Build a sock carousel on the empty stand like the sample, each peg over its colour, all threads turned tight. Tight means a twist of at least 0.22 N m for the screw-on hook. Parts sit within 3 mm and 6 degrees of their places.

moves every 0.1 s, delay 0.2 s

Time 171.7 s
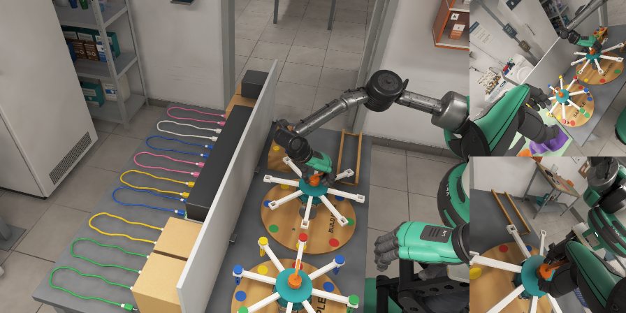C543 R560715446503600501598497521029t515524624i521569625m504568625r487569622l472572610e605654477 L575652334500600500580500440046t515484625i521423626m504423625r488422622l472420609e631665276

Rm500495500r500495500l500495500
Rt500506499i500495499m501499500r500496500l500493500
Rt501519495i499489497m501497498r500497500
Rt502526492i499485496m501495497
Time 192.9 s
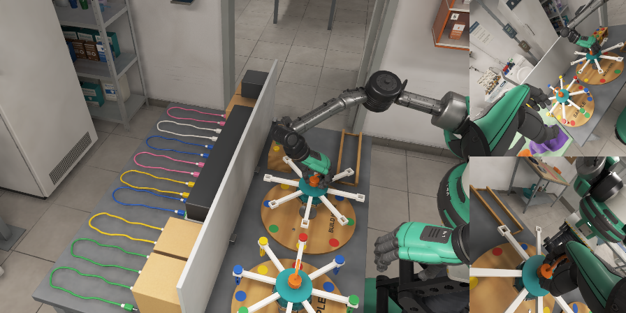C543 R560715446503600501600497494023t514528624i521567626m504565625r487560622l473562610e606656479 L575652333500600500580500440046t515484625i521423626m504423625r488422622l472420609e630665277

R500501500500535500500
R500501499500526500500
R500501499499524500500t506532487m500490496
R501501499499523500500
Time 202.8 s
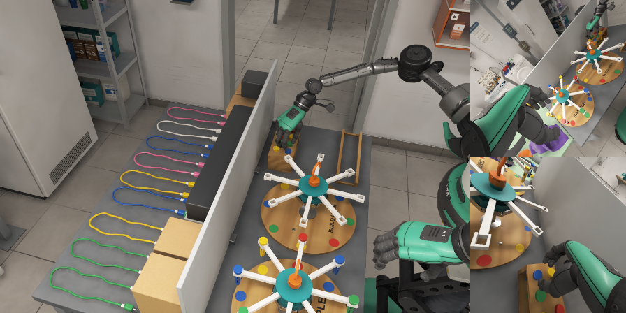C543 R547728502500600500421500439031t515523624i524570626m506570625r490540566l478539559e646658522 L575651334500600500579500439054t515487624i521419626m504419625r488418622l472417609e630665277

L484497516500512500500
L481497522500514500500
L479497528500517500500
L476498533500519500500
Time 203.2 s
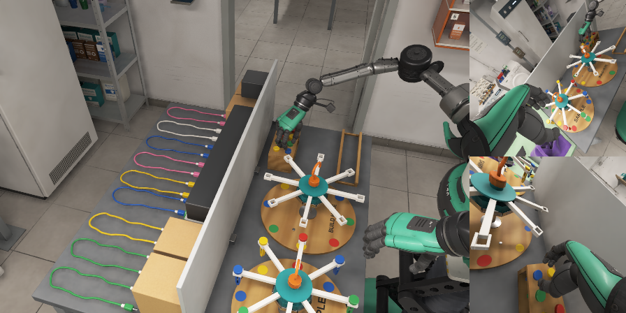C543 R547728502500600500421500439031t515523624i524570626m506570625r490540566l478539559e646658522 L570650338500600500571500430054t515487624i521419626m504419625r488418622l472417609e623664278

L475500539500521500500
L475502545500523500500e457492526
L476504551500524500500e457491530
L478506556500524500500
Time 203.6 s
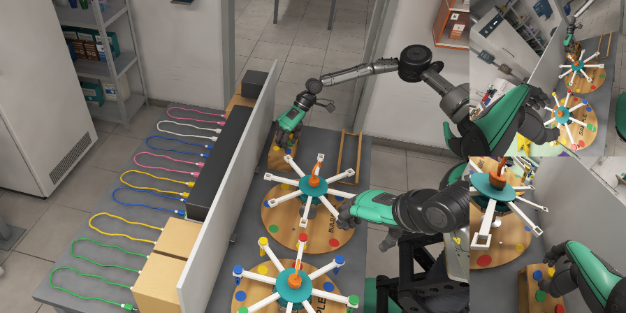C543 R547728502500600500421500439031t515523624i524570626m506570625r490540566l478539559e646658522 L559650354500600499546499411054t515487624i521419626m504419625r488418622l472417609e602660288

L481509561500524500500
L484513565500525500500
L489515568501525500500e465498547
L494518569501524500500e469498551
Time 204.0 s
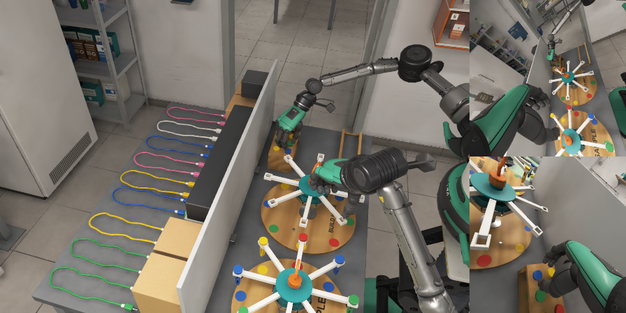C543 R547728502500600500421500439031t515523624i524570626m506570625r490540566l478539559e646658522 L550653378501600499513498401054t515487624i521419626m504419625r488418622l472417609e583658305

L500519568501522500500e475500550
R501499500 L505521566501521500500e479502551
L509521564501520500500e484503551
L512522559501519500500e488504549
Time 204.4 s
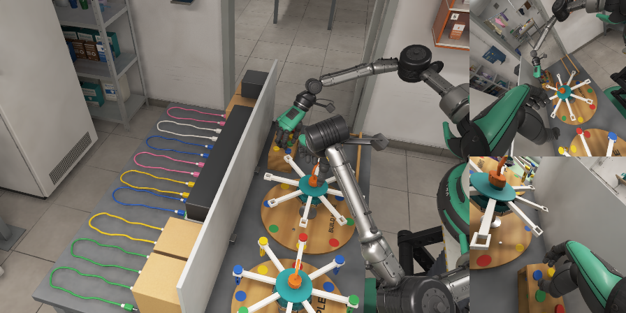C543 R547728502500600500421500439031t515523624i524570626m506570625r490540566l478539559e646658522 L548660403501600498482499402054t515487624i521419626m504419625r488418622l472417609e574658321

L515520554501517501500e493504544
L516519547501515501500e496504539
L516516540501513501500e499503533
L515515532501510500500
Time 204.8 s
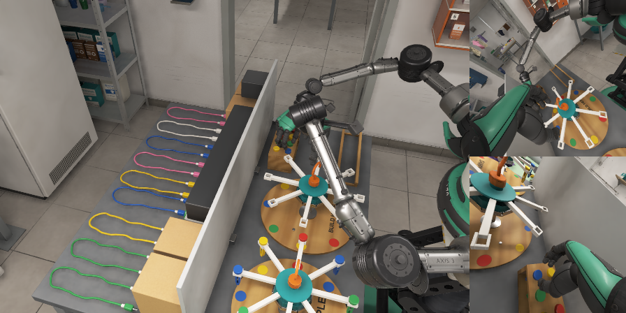C543 R547728502500600500421500439031t515523624i524570626m506570625r490540566l478539559e646658522 L553670430501600499454499411054t515487624i521419626m504419625r488418622l472417609e568659346

L513511525501508500500
L509509518501506500500
L505504511
L502501504
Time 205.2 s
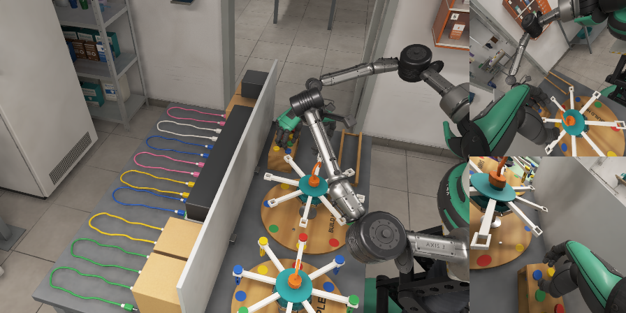C543 R547728502500600500421500439031t515523624i524570626m506570625r490540566l478539559e646658522 L558675442501600499442500418054t515487624i521419626m504419625r488418622l472417609e568660355

L501500500
hold
hold
L500511500500501501500
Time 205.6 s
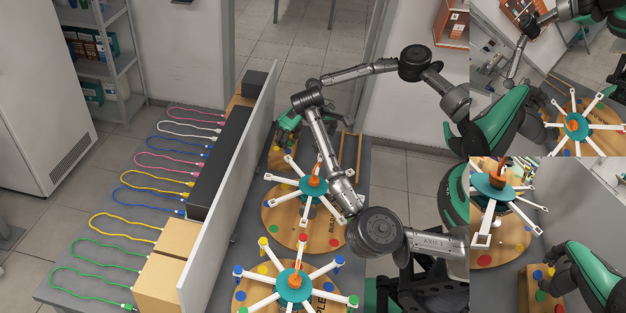C543 R547728502500600500421500439031t515523624i524570626m506570625r490540566l478539559e646658522 L559676445500600500440500420054t515487624i521419626m504419625r488418622l472417609e568661357

L499524500
L499536500e498516492
L499542499e498519491
L500545499e499522490
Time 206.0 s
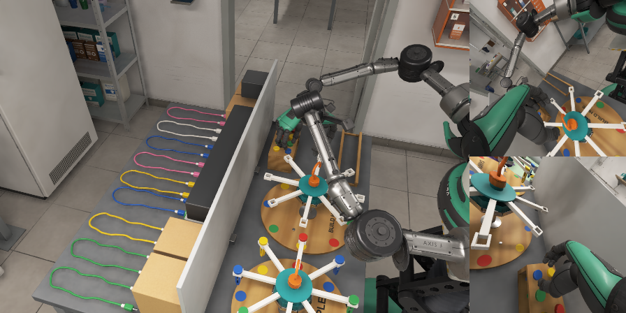C543 R547728502500600500421500439031t515523624i524570626m506570625r490540566l478539559e646658522 L559681445499600500439499421054t515487624i521419626m504419625r488418622l472417609e568663356

L500546500e500523492
L500545500e501522493
L501543500e502520494
L501536500
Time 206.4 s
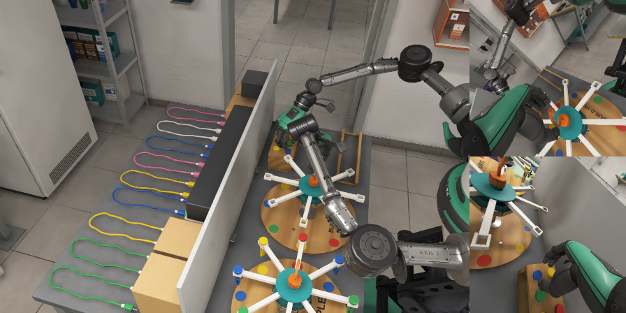C543 R547728502500600500421500439031t515523624i524570626m506570625r490540566l478539559e646658522 L559702445500600500439499421054t515487624i521419626m504419625r488418622l472417609e568674352

L500526500
L500514499
hold
L500500500
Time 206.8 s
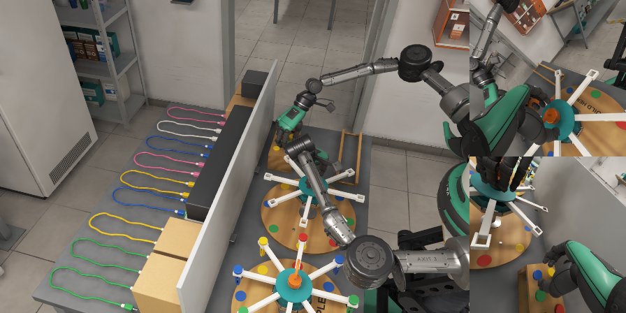C543 R547728502500600500421500439031t515523624i524570626m506570625r490540566l478539559e646658522 L559715445499600500439499421054t515487624i521419626m504419625r488418622l472417609e568679351

hold
hold
L500500500
L500501500
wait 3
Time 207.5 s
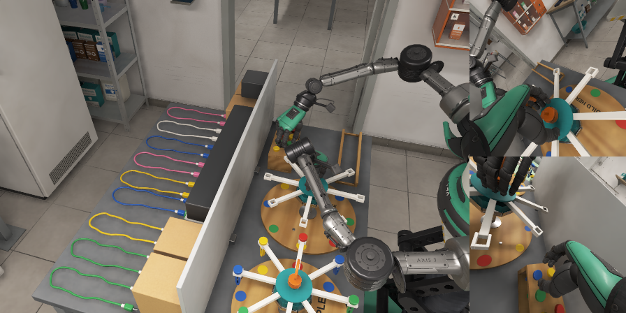C543 R547728502500600500421500439031t515523624i524570626m506570625r490540566l478539559e646658522 L559716445499600500439499421054t515487624i521419626m504419625r488418622l472417609e568680351

Lt500494500i500505500m500505500r500505500l500505500
hold
Li500505500m500505500r500505500l500505500
Lt500496500i500506500m500505500r500505500l500505500
Lt500496500i500506500m500505500r500505500l500505500
